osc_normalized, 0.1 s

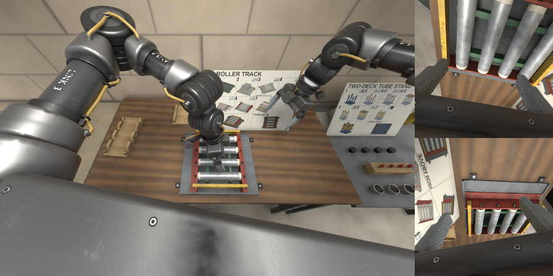R 562 -197 204, -16 30 -94, -88 -47 0, 110. L 375 7 163, 5 -26 -97, 98 17 0, 110. Base. Head 10 57. Camera 119 12 662, 53 10 -84, 18 -98 0

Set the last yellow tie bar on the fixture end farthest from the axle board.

done
